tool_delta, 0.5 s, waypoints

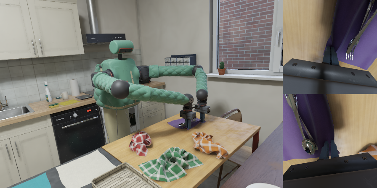R 299 562 1223, 1 100 -1, 63 -1 -78, 8. L 434 562 1320, 1 100 -2, -63 2 78, 2. Base. Camera 707, -2 23 97, 100 8 0

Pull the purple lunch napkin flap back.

R499497496495500500499 L499503496505499501501
